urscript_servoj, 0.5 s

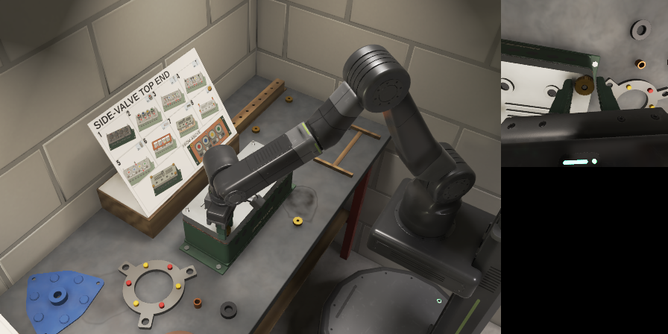R joints -53 44 74 0 62 37, 451 404 154, 0 0 -100, -26 96 0, 35. Torso joints 463. Base. Camera -27 996 1149, 39 -58 -71, -82 -57 0
servoj([-0.9170, 0.7617, 1.2903, 0.0002, 1.0874, 0.6501])
rq_move(175)
set_torso([0.463])
set_base([0.000, 0.000, 0.0000])

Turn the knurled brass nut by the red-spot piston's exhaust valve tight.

servoj([-0.9169, 0.7614, 1.2904, 0.0010, 1.0901, -0.3803])
